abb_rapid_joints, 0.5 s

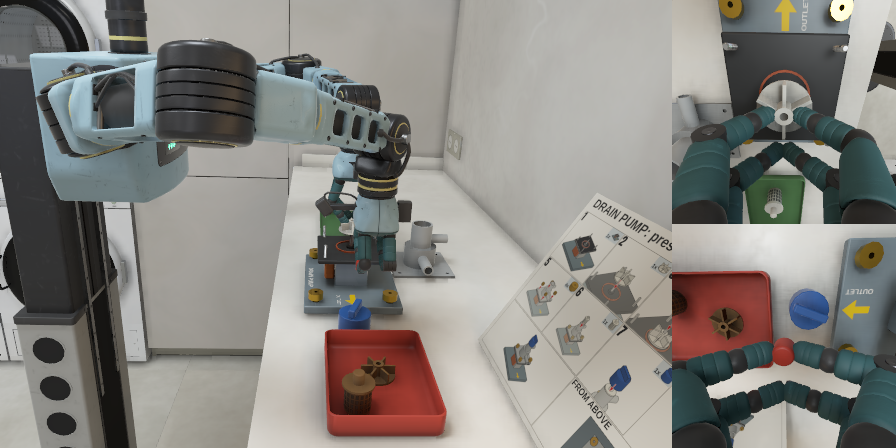R joints 107 48 -114 105 98 -76 -36, 469 -200 122, 0 0 -100, 0 100 0, 10, tips 19 -13 108, 19 13 108, -19 5 107, -19 -5 107. L joints 95 20 -96 95 95 -86 75, 450 19 143, 0 0 -100, -100 -2 0, 12, tips 18 14 130, 19 -14 131, -19 -6 128, -19 5 128. Torso joints 802. Base. Camera 377 -920 463, 4 94 -34, 100 -3 4
T_ROB_R: MoveAbsJ [106.9,48.0,-113.9,105.2,97.9,-76.3,-36.4], vmax, fine, tool0;
T_ROB_R: g_MoveTo 9.7;
T_ROB_R: Set_thumb [18.6,-13.1,107.7];
T_ROB_R: Set_index [18.6,12.7,107.7];
T_ROB_R: Set_middle [-18.6,5.3,107.0];
T_ROB_R: Set_ring [-18.6,-5.2,107.0];
T_ROB_L: MoveAbsJ [95.4,20.1,-95.9,94.8,94.6,-85.5,75.2], vmax, fine, tool0;
T_ROB_L: g_MoveTo 11.5;
T_ROB_L: Set_thumb [18.5,13.7,129.9];
T_ROB_L: Set_index [18.6,-14.0,130.7];
T_ROB_L: Set_middle [-18.6,-6.1,127.7];
T_ROB_L: Set_ring [-18.6,4.7,127.8];
Set_torso [802.2];
Set_base [0.0,0.0,0.0];

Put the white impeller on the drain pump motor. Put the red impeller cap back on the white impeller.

T_ROB_R: g_MoveTo 0.0;
T_ROB_R: Set_thumb [18.6,-6.7,103.6];
T_ROB_R: Set_index [18.6,2.9,100.7];
T_ROB_R: Set_middle [-18.6,-3.0,100.1];
T_ROB_R: Set_ring [-18.6,3.0,100.1];
T_ROB_L: MoveAbsJ [94.4,20.2,-96.6,94.9,93.5,-84.6,75.2], vmax, fine, tool0;
T_ROB_L: g_MoveTo 0.0;
T_ROB_L: Set_thumb [18.5,-0.5,123.7];
T_ROB_L: Set_index [18.6,8.8,119.5];
T_ROB_L: Set_middle [-18.6,8.3,119.8];
T_ROB_L: Set_ring [-18.6,-9.7,119.4];
Set_base [0.0,0.1,0.0];
